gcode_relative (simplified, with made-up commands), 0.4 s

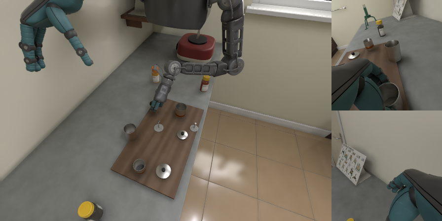R 698 -45 503, 39 25 -89, 41 -91 -7, 96, tips 15 -12 123, 21 106 124, 4 106 125, -13 107 122. L 375 13 67, 5 -32 -95, -99 -17 0, 42, tips 15 -18 124, 24 -75 126, 6 -75 125, -10 -42 57. Base. Camera 890 261 681, -62 -22 -76, -34 94 1

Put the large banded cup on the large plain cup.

T2 G91 G1 X0.5 Y-0.9 Z-8.8 A0.3 B-0.4 C0.0 S27.4
T2 M100 (ring) -0.1 -1.6 -1.3
